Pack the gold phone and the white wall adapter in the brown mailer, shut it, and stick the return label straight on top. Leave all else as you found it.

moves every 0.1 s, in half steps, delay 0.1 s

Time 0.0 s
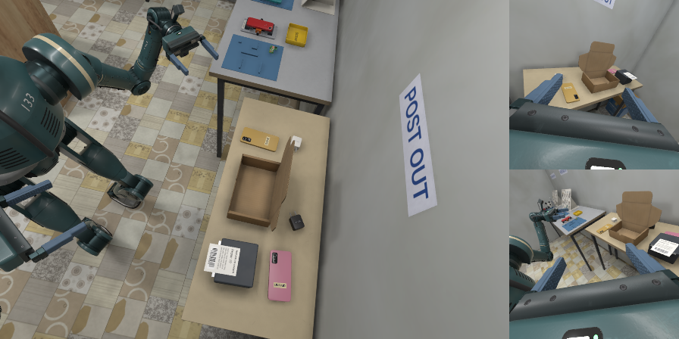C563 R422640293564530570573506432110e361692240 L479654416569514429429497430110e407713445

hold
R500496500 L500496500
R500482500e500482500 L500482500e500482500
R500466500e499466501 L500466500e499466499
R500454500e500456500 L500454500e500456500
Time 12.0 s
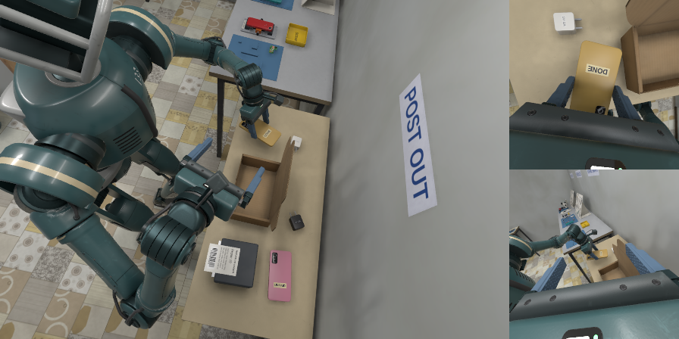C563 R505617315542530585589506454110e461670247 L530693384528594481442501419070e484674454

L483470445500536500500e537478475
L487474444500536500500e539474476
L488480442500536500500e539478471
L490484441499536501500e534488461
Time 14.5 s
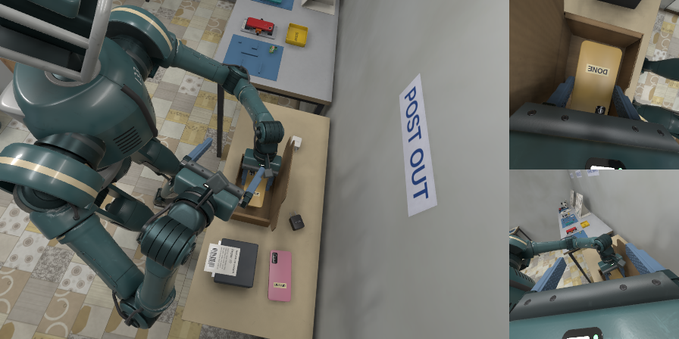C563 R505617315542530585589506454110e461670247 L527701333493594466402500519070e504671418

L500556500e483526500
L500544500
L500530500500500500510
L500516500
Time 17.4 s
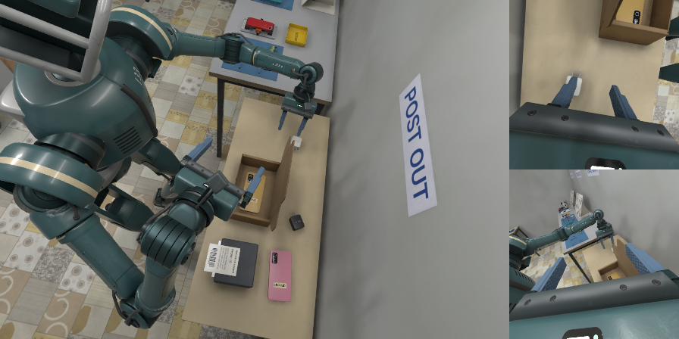C563 R505617315542530585589506454110e461670247 L559696387487591460404499528061e500661445

L551518493
L527508495
L508502497500500500500
hold
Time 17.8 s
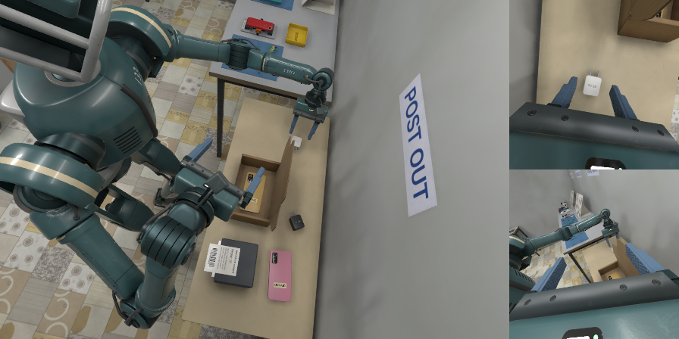C563 R505617315542530585589506454110e461670247 L568699386488591460404500529061e506659436

hold
L497522497
L496544499
L496554499
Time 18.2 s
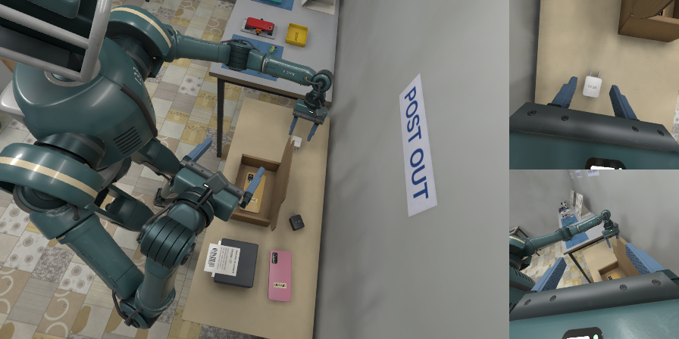C563 R505617315542530585589506454110e461670247 L568702386487591460404500529061e506659435

L499552499
L500546500
L500538500
L500522500
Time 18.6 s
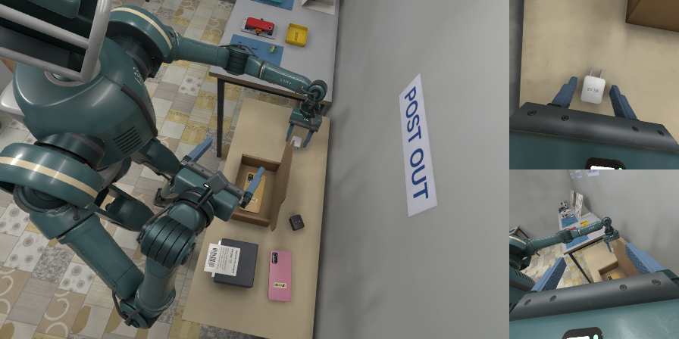C563 R505617315542530585589506454110e461670247 L567713386487591460404499529061e504663434

L500508500
hold
hold
L500500500500500500468
hold
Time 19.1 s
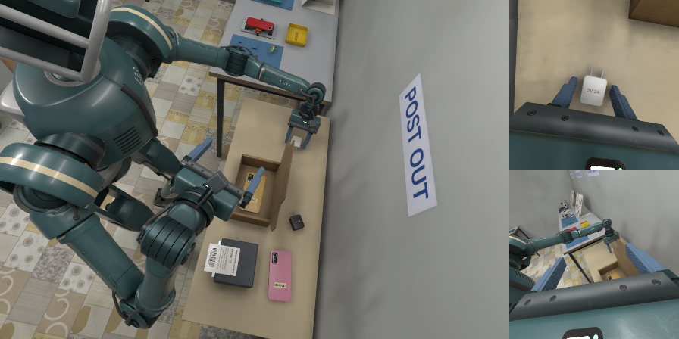C563 R505617315542530585589506454110e461670247 L567715386487591460404500529061e504664434

hold
hold
hold
hold
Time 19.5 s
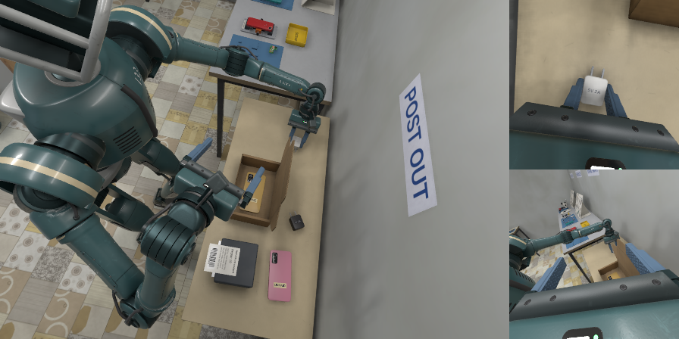C563 R505617315542530585589506454110e461670247 L567715386487591460404500529037e504664434

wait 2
R511522491497496500460 L500474500
R523548481493494502460 L496450499
R534570469490492502460 L473444494e488500527
R541582462487488502460 L446448490500498500500
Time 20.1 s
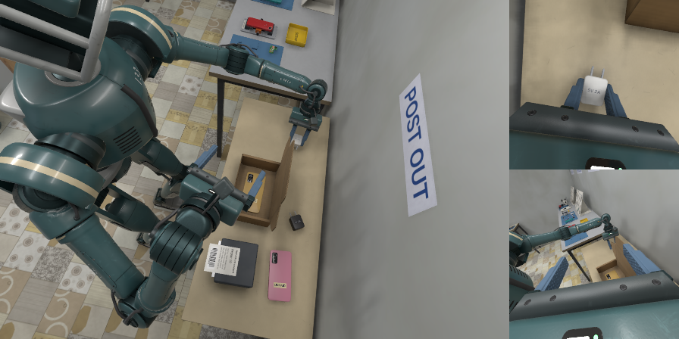C563 R507622313540533586590505456097e459672247 L567709385488591460404500529037e504663435

R546590460486488503460 L423452485
R546592460486488503460 L409452477499496501500
R544592459486488500460e489514506 L404456467
R545590458486488500460e496510507 L407458462499498501500
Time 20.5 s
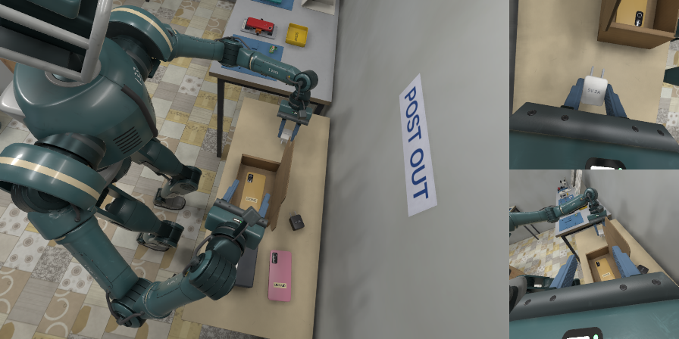C563 R517641305532541585593503464061e454677247 L552698382489591460404501527037e498665446

R547592459486488503465 L412462450499496501500
R546590460486488503500 L419466437
R546590460486490500500 L431476421500496503500
R543586461486490500500 L445484412499496501500
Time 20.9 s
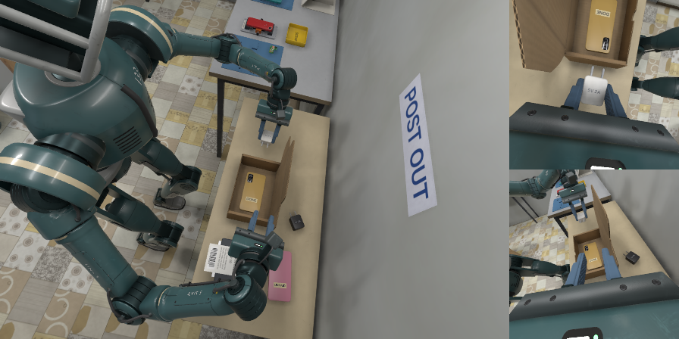C563 R527661296523550584596501473025e454678248 L533690371491591459403501525037e495666449

R534568469489492500500 L462496403499496501500
R523548478493494502500 L477506396
R514526488496496502500 L493514394500496500500
L503518401499496499500e519516416
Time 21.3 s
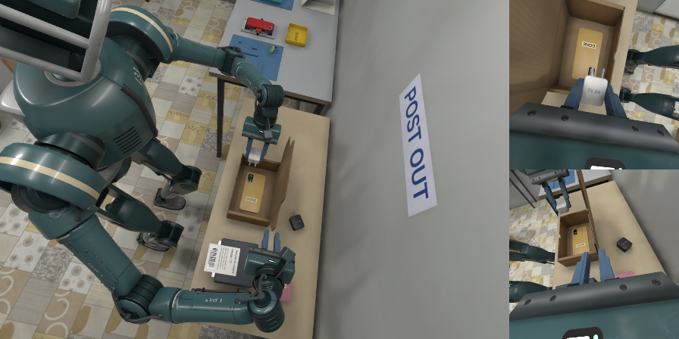C563 R534677289517556581598500480017e457676249 L524689350491591459402500522037e501669435

L506518423
L508516447499498499500
L508508471
hold
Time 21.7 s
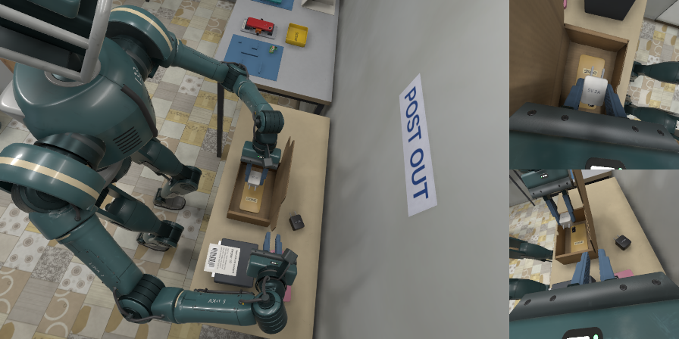C563 R535678288516557580598500481017e457676249 L525693333492591459402500520037e504671420

hold
hold
hold
L501524501
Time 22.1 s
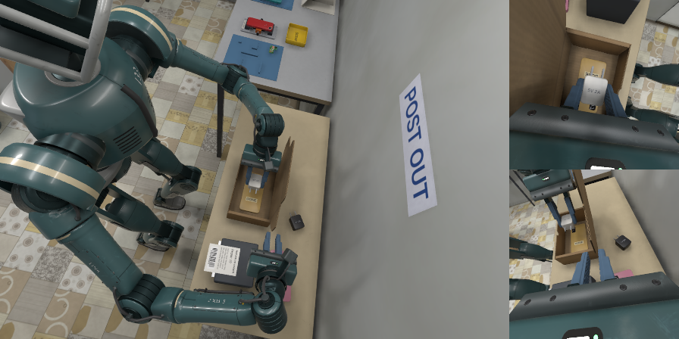C563 R535678288516557580598500480017e457676249 L525693332492591459402501519037e504671419

L504550501
L504570501
L501574501
L500562500
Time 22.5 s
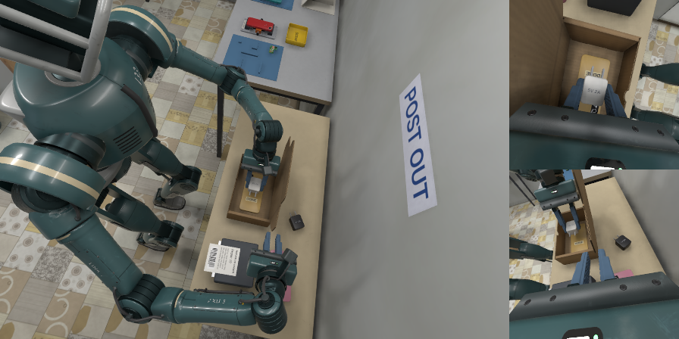C563 R535678288516557580598500480017e457676249 L526702332492591459402500519037e502674420

L500542500500500500513
L500522500
hold
hold
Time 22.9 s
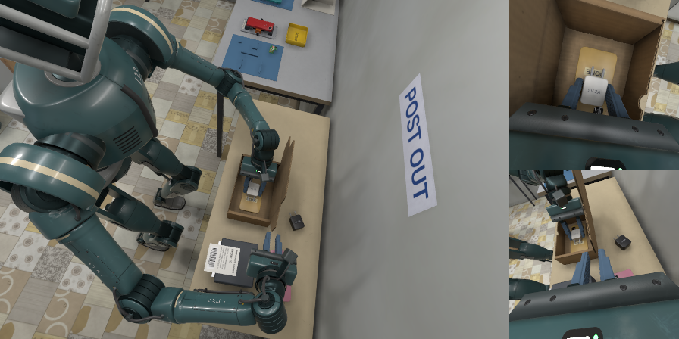C563 R535678288516557580598500480017e457676249 L526712332492591459402500519047e500677421

hold
hold
R505500521 L497480500
R510500542 L497452500
R510498548e515510525 L501422501
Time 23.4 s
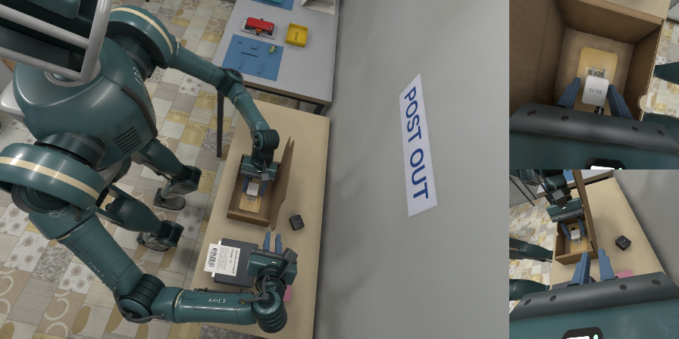C563 R536678290516557580598500480017e458676250 L526711332492591459402500519050e500677421

R508500541 L499406501499500499482
R505500524 L495408506491502489500e512478511
R502500507500500500490 L491418516484506479500e500490533
L492426526479506475500e492494550
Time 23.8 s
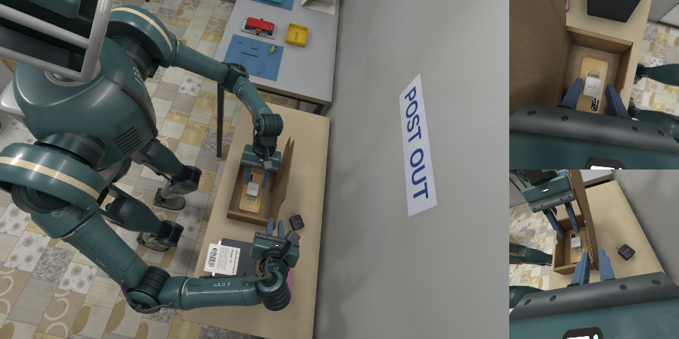C563 R537678298516557580598500480017e460678254 L526692332495590456402504520039e504671422

L497428533478506474500e489492556
L503432538478508474500
L508432541478508474500
L515432542478508474500
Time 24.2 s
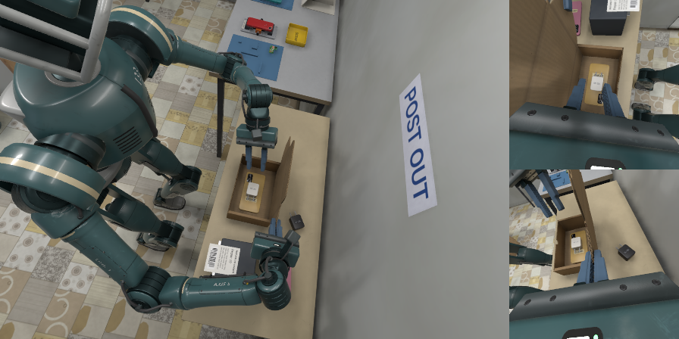C563 R537678298516557580598500481004e460678254 L525676339510581442406527522032e501669433

L522434540478506474500
L531436537477506472500
L535434533477508472500
L540434527479508472500
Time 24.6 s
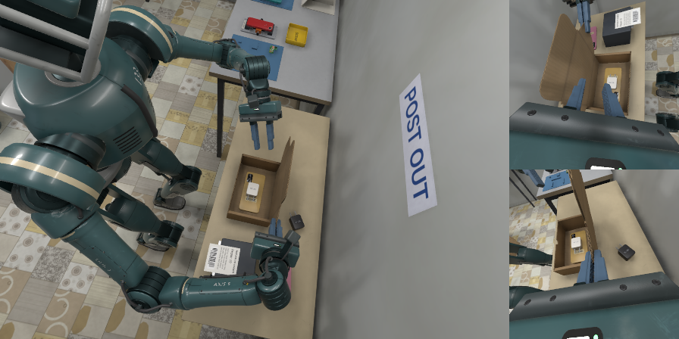C563 R537678298516557580598500481004e460678254 L530661348523566429416550520032e496667446

L543436521479506475500
L536448515482504481500
L527464509488502486500
L516482504
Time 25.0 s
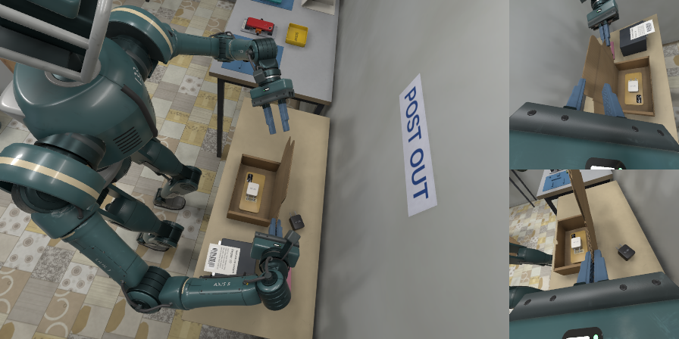C563 R537678298516557580598500481004e460678254 L538647354530550418428567515032e494666451

hold
L500500500500500500500
hold
L500502494
L502512477
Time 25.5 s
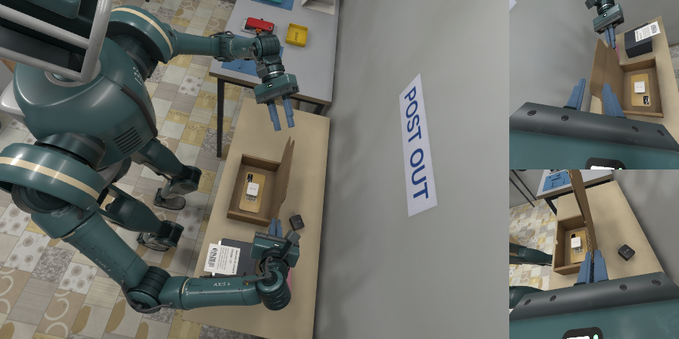C563 R537678298516557580598500481004e460678254 L540645354531547417430570514032e494666451

L506524456499500499500
L511534436
L516542425500500497500
L522544436
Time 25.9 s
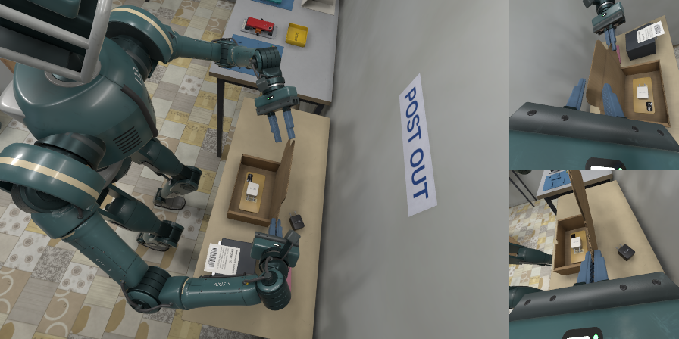C563 R537678298516557580598500481004e460678254 L542650345531546417430570513032e496669444

L524540454500500497500
L515528476497500489500
L502516489495500476500e480528498
L493510496493500469500
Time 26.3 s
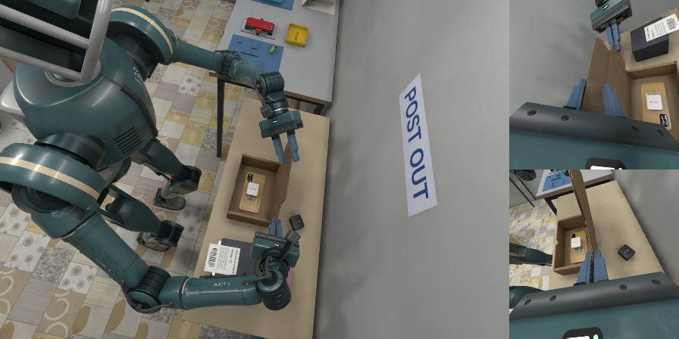C563 R537678298516557580598500481004e460678254 L546658334533544417434574513033e498673436

L490508499493500466500
L490506499495500465500
L489506500495500465500
L490508502492500465500
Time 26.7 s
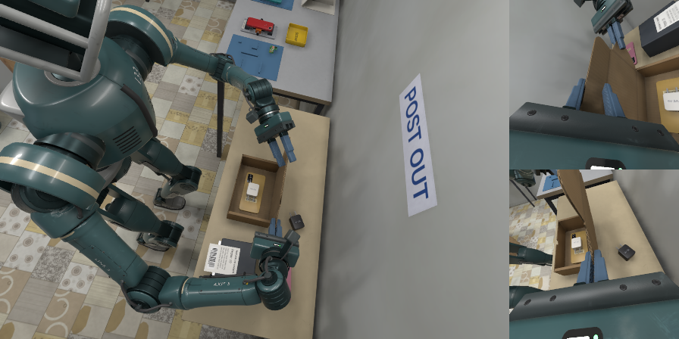C563 R537677298516557580598500481004e460677254 L545658334543530415454589509033e492679439

L490510502493500466505
L483518503496500472500
L475530506495500479500
L472550506498500490500
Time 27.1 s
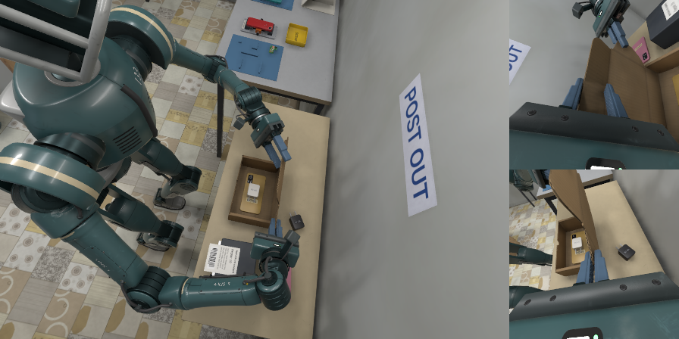C563 R537678298516557580598500481005e460678254 L542659334548514414478598504040e485684442

L476568508
L489570506
L499552501
L501512501502500510500
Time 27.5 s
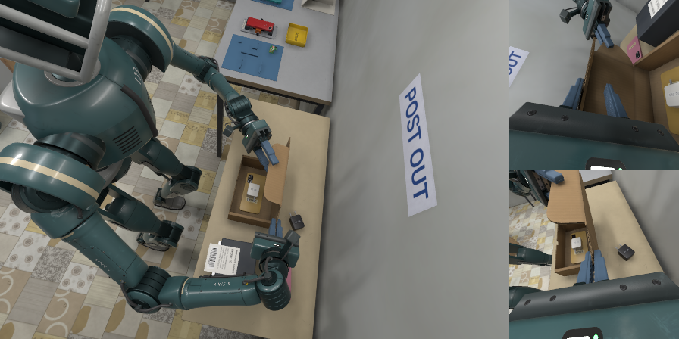C563 R537677298516557580598500480004e460678254 L536670335549511413484599503039e476689445

L500478503505500518500
L500454508506500525500
L495452514508500532500
L482458525510500537500
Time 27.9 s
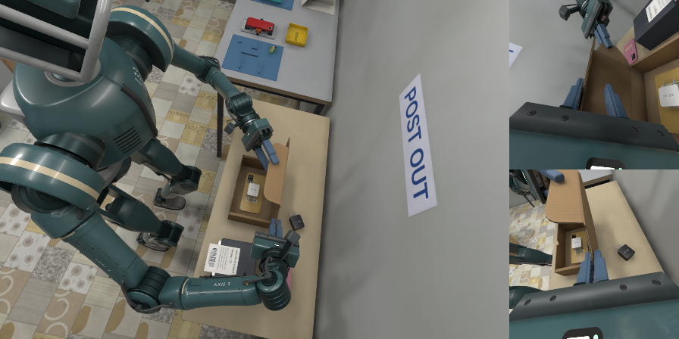C563 R537677298516557580598500480004e460678254 L536667336547518414472596505039e479687445

L470468535508500538478
L473472546507500537500
L486474553505502535500
L499478559504502537500
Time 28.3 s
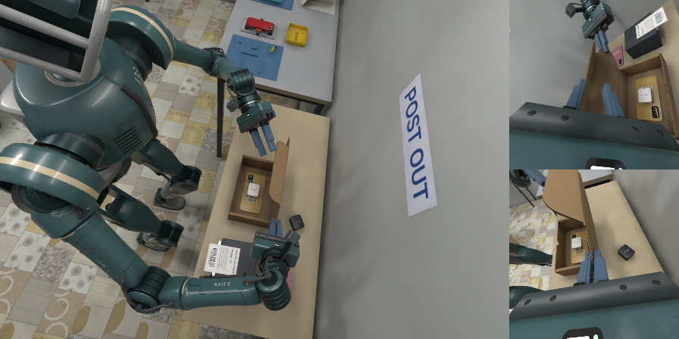C563 R537678298516557580598500480004e460678254 L531658344540535415447584510028e485679449

L512486563504502537500
L523496563504502537500
L530504561504502537500
L534516554504502537500
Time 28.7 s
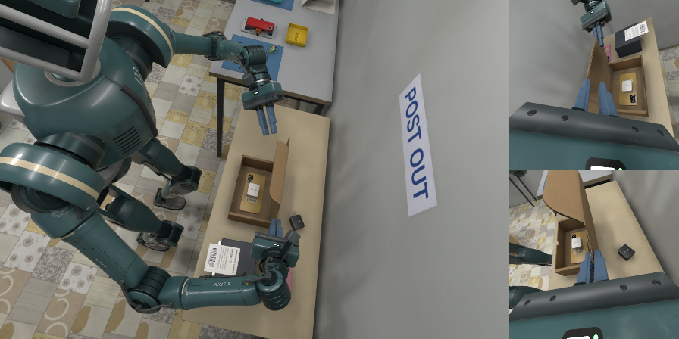C563 R537678298516557580598500480004e460678254 L533655357527547416426566513017e485670457

L540526548504502537500
L544534541504502537500
L542540534504500537500
L543544527505500535500
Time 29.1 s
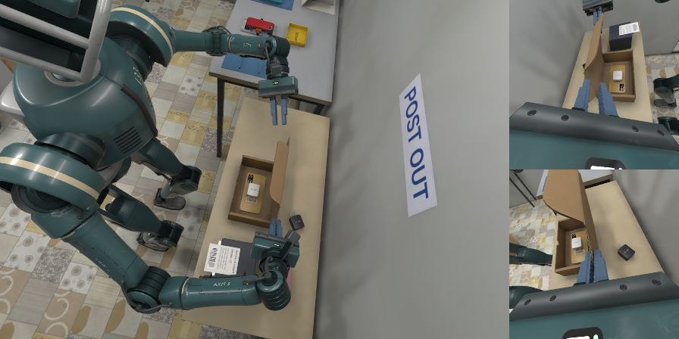C563 R537678298516557580598500480004e460678254 L541660368511555417411542516017e487667458

L543548521505502535500
L536554512505502535500
L531554505504500534500
L521546498504500528500
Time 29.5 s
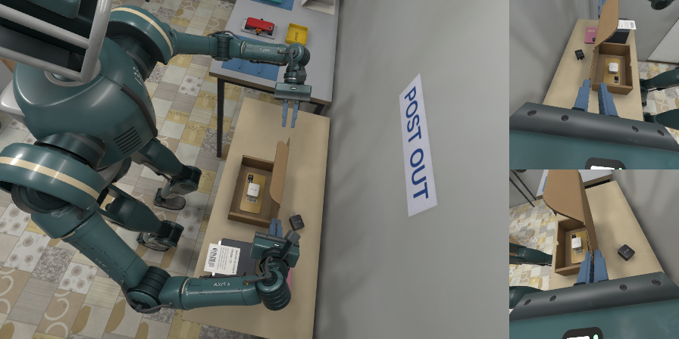C563 R537678298516557580598500480004e460678254 L550671373494558419403515518017e492667452

L510534493503500520500
L504518493
hold
L500500500500500500500
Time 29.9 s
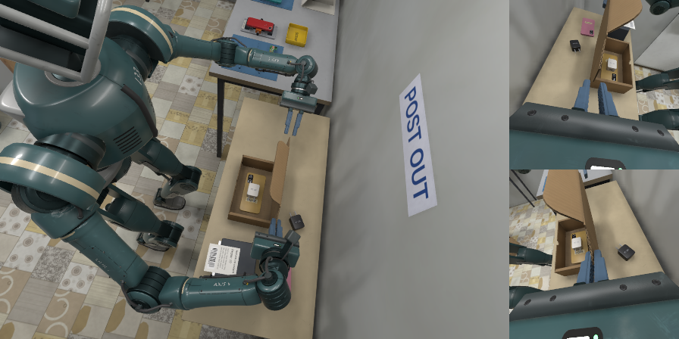C563 R537678298516557580598500480004e460678254 L553678372485557420402500519017e496667446

hold
R500500500500500500509 L498498496500500500503
L494498480500498494500
L489498462498498490500
L487500452
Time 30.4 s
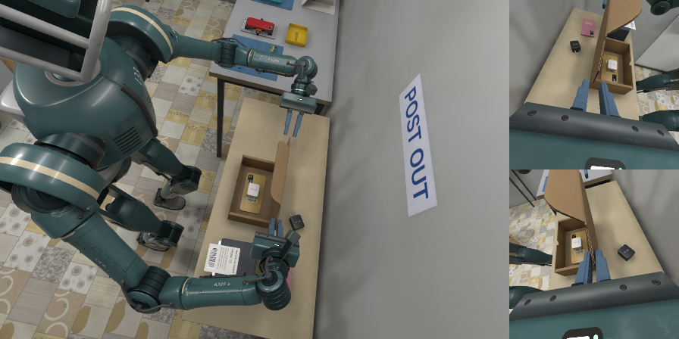C563 R537678298516557580598500480012e460678254 L552678370486558419402501518020e496668446

L490500452499498499493
R501500499499508499500 L495500470500492500500
R500500497496516496500 L497500492503482500500
R498500496496524496500 L499500501503476500500
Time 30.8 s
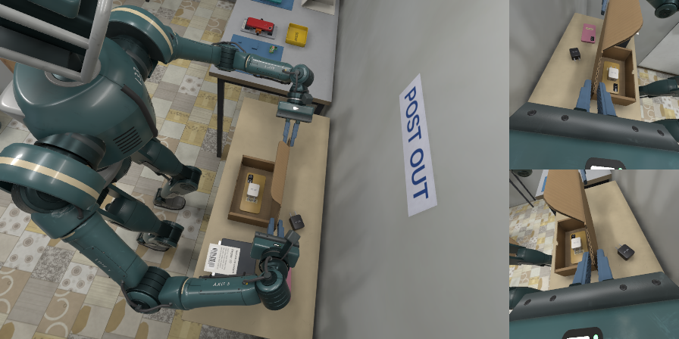C563 R538678298518558580598500478013e459678254 L550678361490558419401504515013e496670444

R501500496494528497500 L500498500503472500500
R503500497494532500500 L503500500506468500500e482506519
R503500500496534502500 L503500500506466500500
R500500500494536503500 L499500499504464501500
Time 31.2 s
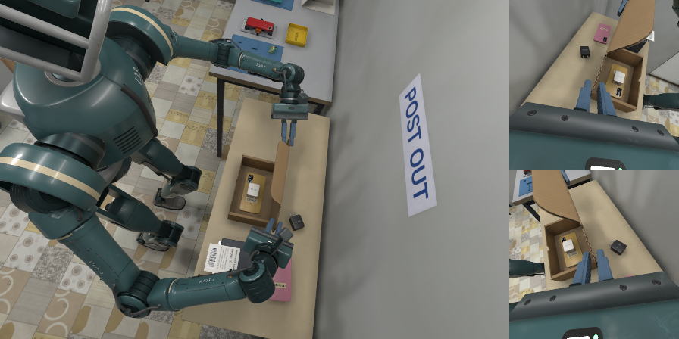C563 R538678298535560572591497459013e453681251 L550678361507561421400504494013e492671449

R496500502494536503500 L494502500506464503500
R493500502497536503500 L492500500504466504500
R492500503497536503500 L490500499503466503500
R490500505496534504500e489514509 L490500499503464503500
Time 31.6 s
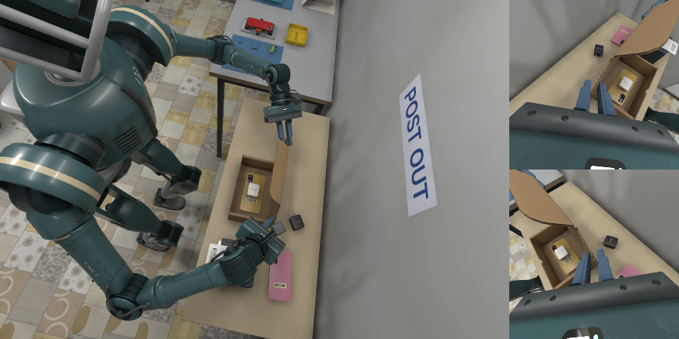C563 R537678298551564557576497435014e448684250 L550678361527564428406503467013e489670453

R492500506497534506500 L489500498504464504500
R493502507497536506500 L489500498504466504500
R492502509497536506500 L490500496504466504500
R490500507500536506500 L490500496503466506500
